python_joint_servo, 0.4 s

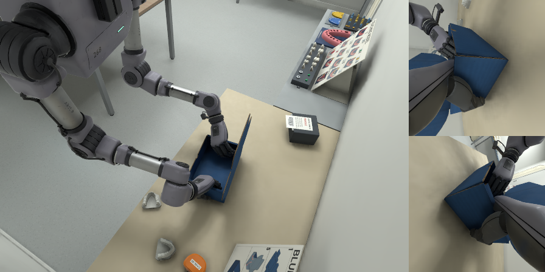R joints -5 -7 93 36 -63 -108, 433 -121 22, 49 1 -87, 6 100 4, 6, tips 16 39 123, 22 60 125, 5 60 124, -12 62 120, -31 63 109. L joints -7 -10 92 36 -56 -123, 447 99 23, 66 1 -75, 3 100 3, 18, tips 15 -29 125, 22 -62 125, 5 -62 125, -12 -63 122, -32 -63 109. Torso joints 651. Base. Camera 522 -546 944, -17 59 -79, 95 31 3
right.servo_j([-0.094, -0.114, 1.623, 0.636, -1.101, -1.888])
right.gripper.move(0.006)
right.move_thumb(0.016, 0.039, 0.123)
right.move_index(0.022, 0.060, 0.125)
right.move_middle(0.005, 0.060, 0.124)
right.move_ring(-0.012, 0.062, 0.120)
right.move_little(-0.031, 0.063, 0.109)
left.servo_j([-0.115, -0.179, 1.603, 0.626, -0.982, -2.153])
left.gripper.move(0.018)
left.move_thumb(0.015, -0.029, 0.125)
left.move_index(0.022, -0.062, 0.125)
left.move_middle(0.005, -0.062, 0.125)
left.move_ring(-0.012, -0.063, 0.122)
left.move_little(-0.032, -0.063, 0.109)
torso.move(0.651)
base.move(0.000, 0.000, 0.000)

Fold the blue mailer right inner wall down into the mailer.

right.servo_j([-0.179, -0.113, 1.641, 0.743, -0.899, -2.117])
right.gripper.move(0.000)
right.move_thumb(0.015, 0.045, 0.121)
right.move_index(0.022, 0.056, 0.123)
right.move_middle(0.005, 0.058, 0.124)
right.move_ring(-0.012, 0.063, 0.121)
right.move_little(-0.032, 0.063, 0.109)
left.servo_j([-0.121, -0.176, 1.602, 0.638, -0.976, -2.166])
left.gripper.move(0.014)
left.move_thumb(0.015, -0.033, 0.124)
left.move_index(0.022, -0.063, 0.125)
left.move_middle(0.005, -0.063, 0.125)
left.move_ring(-0.013, -0.063, 0.122)
left.move_little(-0.031, -0.064, 0.109)
